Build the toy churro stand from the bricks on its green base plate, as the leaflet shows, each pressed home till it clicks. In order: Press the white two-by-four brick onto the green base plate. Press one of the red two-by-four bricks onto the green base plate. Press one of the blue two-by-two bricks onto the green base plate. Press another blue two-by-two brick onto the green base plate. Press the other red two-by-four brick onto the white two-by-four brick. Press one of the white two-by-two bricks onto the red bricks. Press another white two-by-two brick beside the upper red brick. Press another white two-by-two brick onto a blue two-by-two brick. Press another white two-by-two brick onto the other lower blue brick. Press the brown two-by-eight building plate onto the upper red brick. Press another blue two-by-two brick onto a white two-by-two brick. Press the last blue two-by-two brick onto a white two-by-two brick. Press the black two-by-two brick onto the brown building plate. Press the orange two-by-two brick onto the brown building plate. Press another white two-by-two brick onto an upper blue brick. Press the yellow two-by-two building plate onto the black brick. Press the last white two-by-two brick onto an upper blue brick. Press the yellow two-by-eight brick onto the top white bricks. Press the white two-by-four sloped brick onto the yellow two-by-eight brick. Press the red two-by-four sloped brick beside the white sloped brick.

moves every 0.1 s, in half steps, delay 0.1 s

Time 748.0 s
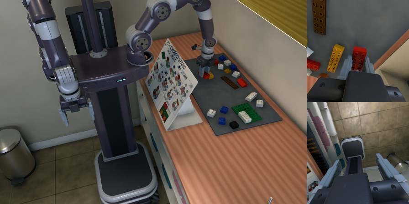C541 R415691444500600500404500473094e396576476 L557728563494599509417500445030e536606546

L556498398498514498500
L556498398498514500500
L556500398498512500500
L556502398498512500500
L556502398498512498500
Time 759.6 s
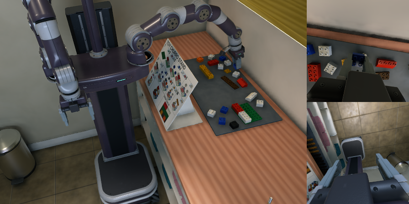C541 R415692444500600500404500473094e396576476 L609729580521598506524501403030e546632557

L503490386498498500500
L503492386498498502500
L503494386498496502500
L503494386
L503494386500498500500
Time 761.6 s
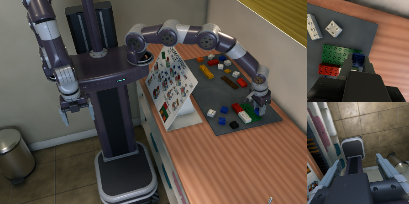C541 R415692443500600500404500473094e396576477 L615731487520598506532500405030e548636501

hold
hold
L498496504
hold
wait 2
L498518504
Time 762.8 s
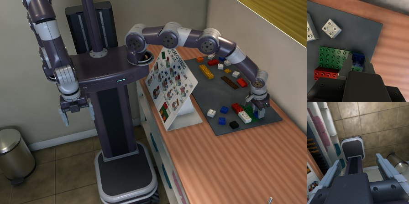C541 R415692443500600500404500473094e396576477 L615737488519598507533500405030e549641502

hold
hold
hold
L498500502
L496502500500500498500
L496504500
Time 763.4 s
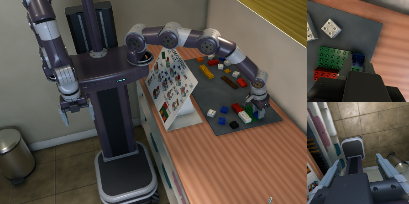C541 R415692443500600500404500473094e396576477 L615737488520598507533500405030e549642502

L496508500
L498514502
L498522502
L498524502
L498522502
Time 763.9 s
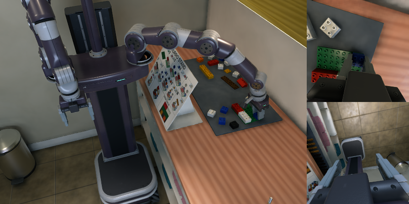C541 R414692444500600500404500473094e396576476 L615739488521598507533500405030e549643502

L498520502
L498512502
L498502502
L498500502
hold
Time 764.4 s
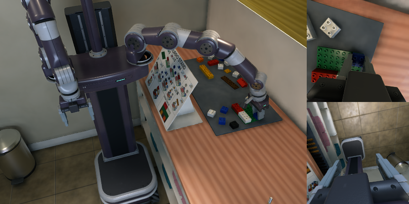C541 R415692443500600500404500473094e396576476 L615739488521598507532500405030e549643501

L498500502500500500500
hold
L498500502500500500513
hold
hold
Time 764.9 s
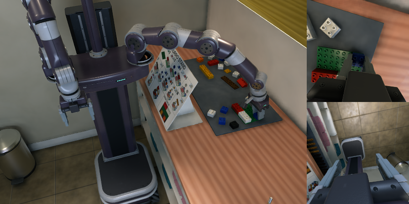C541 R415692443500600500404500473094e396576477 L615739488520598507532500405042e549643502

hold
hold
hold
hold
hold
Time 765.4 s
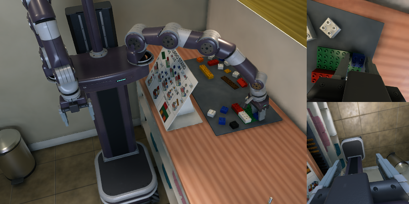C541 R415692443500600500404500473094e396576477 L615739488520598507532500405043e549643502

L498472500
L490448500500502500500
L460444498500514504500
L426460493500524510500
L404476490499532514500
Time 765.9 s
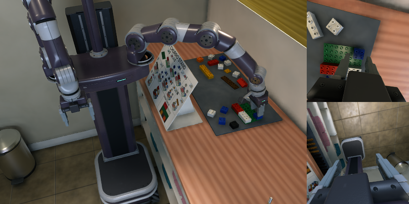C541 R415692443500600500404500473094e396576477 L610731488519598506526501404043e548633502

L397488488499534516500
L396498490501536516500
L396504490501536516500
L396510490499536516500
L400514490499534514500
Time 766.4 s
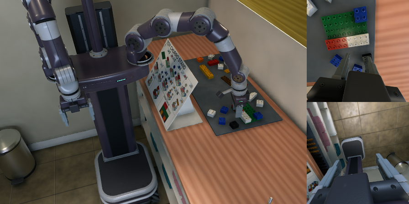C541 R415692443500600500404500473094e396576477 L585729484508600501496502400043e541618500

L422520493500526512500
L448520496500518508500
L472514499
hold
hold
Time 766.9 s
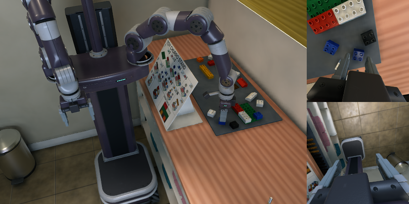C541 R415692443500600500404500473094e396576477 L570734483501600500478500402043e538616497

hold
L496510500
L498524498500502500500
L498532498
L498528500
L496516502
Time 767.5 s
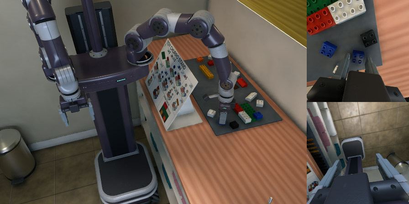C541 R415692443500600500404500473094e396576477 L570738482500600500478500403043e539620496

hold
hold
hold
L498498502500500500460
L500498500500500500460
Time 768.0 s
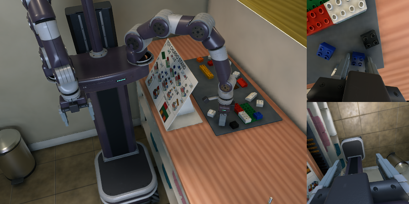C541 R415692443500600500404500473094e396576477 L570740482500600500478500403043e540621496

L498498500500500500460
hold
hold
L498498502
hold
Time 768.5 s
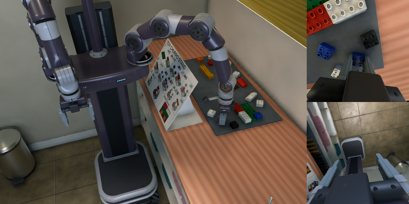C541 R415692443500600500404500473094e396576477 L570740482500600500478500403030e540622496

hold
L498472502
L502448504500498500500
L523438521500488500500
L548446540500478500500
L570460555498470500500
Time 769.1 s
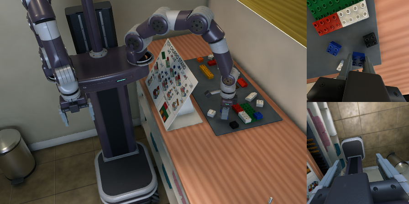C541 R415692443500600500404500473094e396576477 L572733484500600500481500402030e538616498

L583476563500466500500
L585488567500464500500
L585496569500462500500
L583502567500462500500
L579508563502464498500
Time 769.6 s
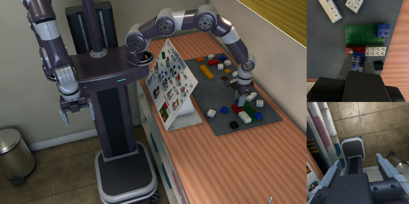C541 R415692443500600500404500473094e396576477 L595727501499600499515499401030e546620511

L560514548502474498500
L539518532500482498500
L519512515
hold
hold
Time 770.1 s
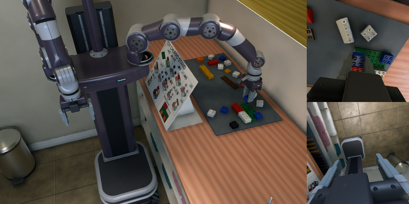C541 R415692443500600500404500473094e396576477 L607731511499600499532500405030e551632517

hold
L496520500
L496540500
L496538500
L498516500500500500500
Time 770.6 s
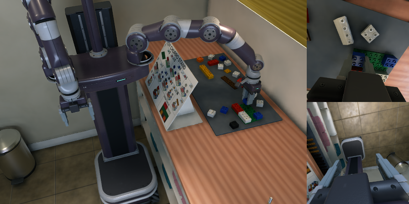C541 R415692443500600500404500473094e396576476 L606736511499600500532500405030e552635517

L498502500
hold
L496498502
hold
hold
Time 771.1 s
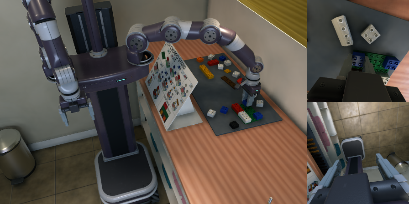C541 R415692443500600500404500473094e396576476 L606737510499600500532500405030e552637517

hold
L498500500
L498502500
L498506502
L498510502
L498514502
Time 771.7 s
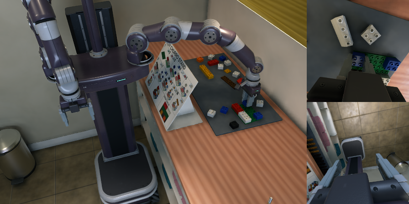C541 R415692443500600500404500473094e396576476 L607738510499600500532500405030e552638517

L498520502
L498524502
hold
L498520502
L498512502
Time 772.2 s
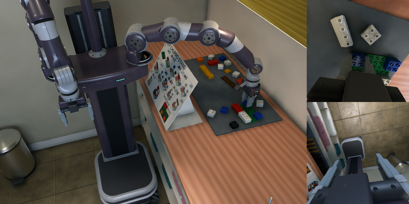C541 R414692443500600500404500473094e396576476 L607739510500600500532500405030e552640517

L496502502
L496500502
hold
hold
hold
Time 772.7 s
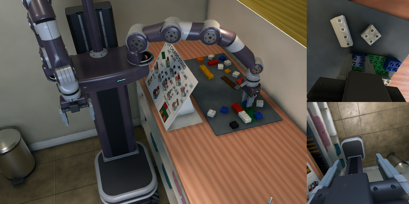C541 R415692443500600500404500473094e396576477 L607739510499600500532500405030e552639517

L496496500
hold
hold
L498496502
L498496502500500500513
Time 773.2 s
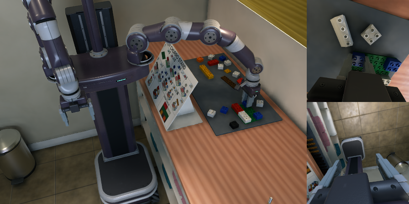C541 R415692443500600500404500473094e396576477 L606739510499600500532500405030e552639517

hold
hold
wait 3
L498476500
L496456508
L488456539
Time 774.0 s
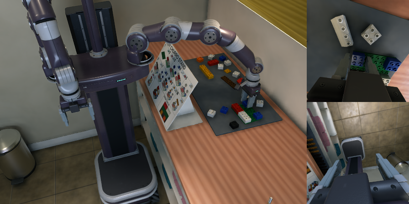C541 R415692443500600500404500473094e396576477 L606737510499600500532500405043e552637517

L477470575
L472480597500498500500
L472486605
L470492607
L470494607502498500500
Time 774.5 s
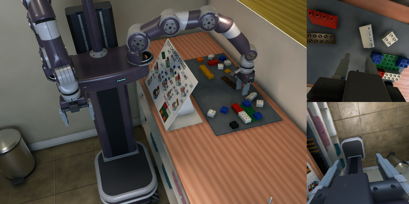C541 R415692444500600500404500473094e396576476 L602730529500600499533499406043e550626528

L470494605
L470496605
L468498605500498500500
L472498605
L472500605502498500500
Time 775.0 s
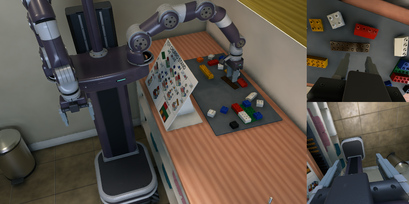C541 R415692444500600500404500473094e396576476 L594729556500600499534499406043e547622544

L470500605
L470500605502498500500
L472502605502498500500
L472504603502498500500
L472506601
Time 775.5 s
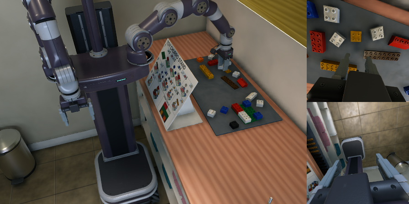C541 R415691444500600500404500473094e396576476 L587730583500600499536499407043e542625561

L472508601502498500500
L474508597
L477512575
L486512551
L493508524
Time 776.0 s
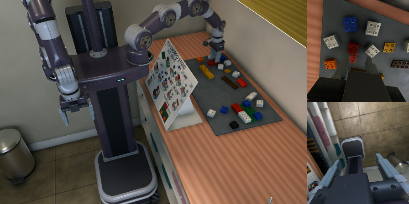C541 R415691444500600500404500473094e396576476 L580733608500600499537499407043e536633574

hold
hold
hold
hold
hold
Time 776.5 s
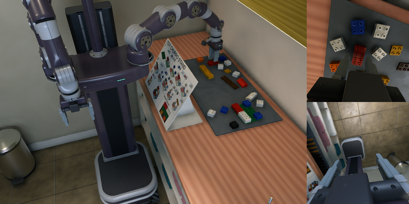C541 R415691444500600500404500473094e396576476 L579734611500600500537500407043e536635576

L500498496
hold
hold
hold
L498512496500502500500
L498524494500506500500
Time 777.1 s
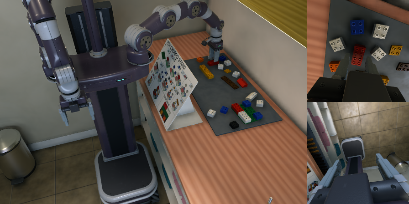C541 R415691444500600500404500473094e396576476 L579734611500600500537500407043e536635576

L498530496
L498528498
L498518500
hold
hold
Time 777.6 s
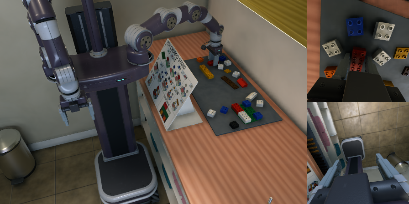C541 R415691444500600500404500473094e396576477 L579741611500600500534500406043e536641576

hold
L498496498500500500460
L498498498500500500460
L498498498500500498469
hold
L498498498500500500500
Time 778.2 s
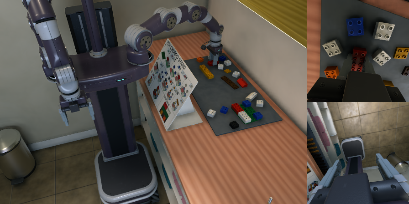C541 R415691444500600500404500473094e396576476 L579741611500600500534500406030e536640576

hold
L500498498
hold
hold
hold
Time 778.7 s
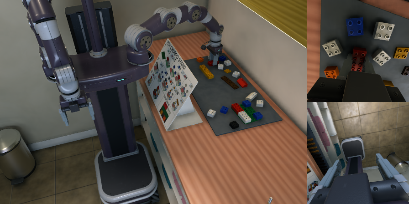C541 R415691444500600500404500473094e396576476 L579741611500600500534500406030e536641576

hold
L498472498
L500450494500502500500
L503446466500512500500
L505460434500526500500
L508474410500534502500
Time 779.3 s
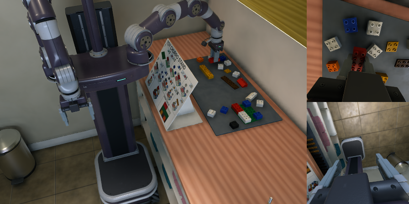C541 R415691444500600500404500473094e396576476 L580733608501600500531500405030e536633574

L510484400500538502500
L512490397500538500500
L512490399500538500500
L510492400498540500500
L510492398498540500500
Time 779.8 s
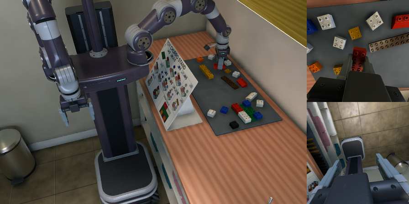C541 R415691444500600500404500473094e396576477 L584729581500600501495501400030e540622561

L510494398498540500500
L512494397500540500500
L512496399500540500500
L512496399500538500500
L510498400498538500500
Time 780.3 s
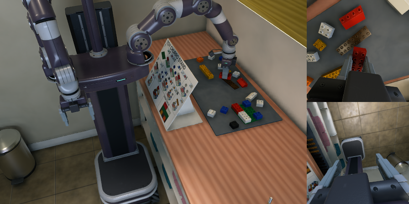C541 R415692444500600500404500473094e396576477 L587728555500600501460501408030e543617545

L510498400498540500500
L510498400498540500500
L512498399500538500500
L512500401500538500500
L512500401498538500500
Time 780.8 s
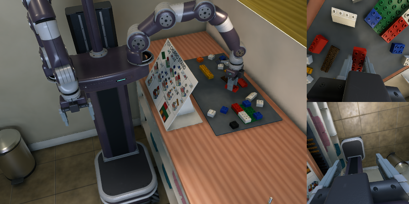C541 R415692444500600500404500473094e396576477 L591728529500600501431501428030e545617529

L512500401498540500500
L510502402500540500500
L510504402500538500500
L510506408498536500500
L509508426498528500500
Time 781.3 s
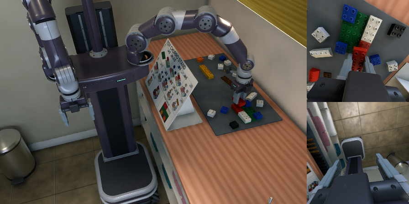C541 R415692443500600500404500473094e396576477 L594729503499600501410500456030e546622513

L504510450498520498500
L501504476498510498500
L500500494
hold
hold
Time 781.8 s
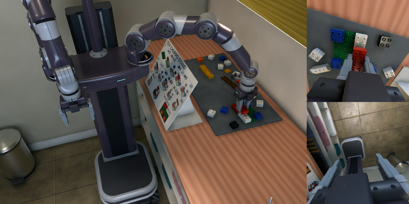C541 R415692443500600500404500473094e396576477 L596731493500600501405500468030e546626506

hold
hold
L496496504
hold
hold
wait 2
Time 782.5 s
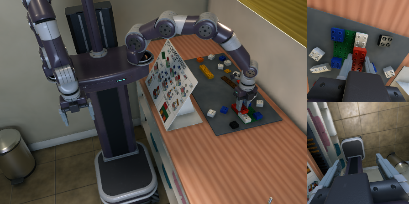C541 R415692443500600500404500473094e396576477 L595731494500600500405500467030e546626507

L498500502
L498502502
L498504502
L498506500
hold
hold
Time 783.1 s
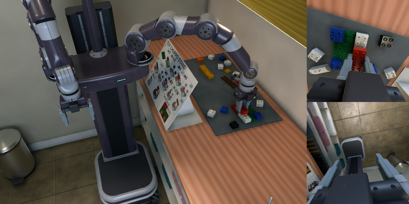C541 R415692443500600500404500473094e396576477 L596733494500600500405500467030e547627507

hold
L496502502502500500500
L498508502
L498514500
L498520500
L498530500
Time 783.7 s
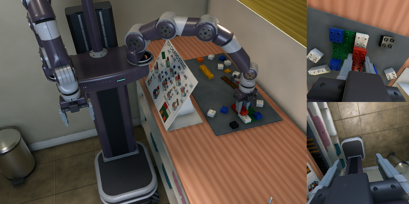C541 R415692443500600500404500473094e396576476 L596734494500600501405500468030e547628506

L498536500
L498534500
L498532500
L498518500
L498504500
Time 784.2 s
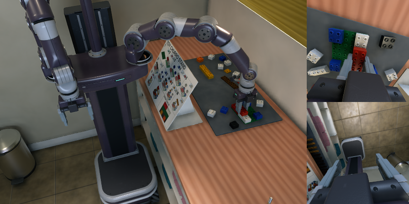C541 R414692444500600500404500473094e396576476 L596734494500600501405500468030e547630506

L498500500
hold
hold
L498496500500500500500
hold
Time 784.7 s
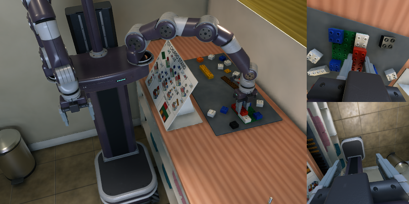C541 R415692444500600500404500473094e396576477 L596734494500600501405500468030e547629506

hold
hold
L496498502
L496498502500500500513
hold
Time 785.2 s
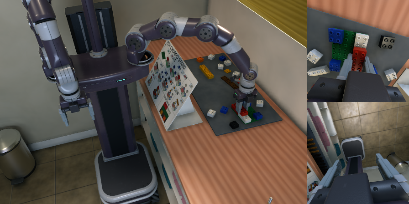C541 R415692443500600500404500473094e396576477 L595734494500600501405500468030e547629506

hold
hold
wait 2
L498474502
L498454508500498500500
L498454540500488500500
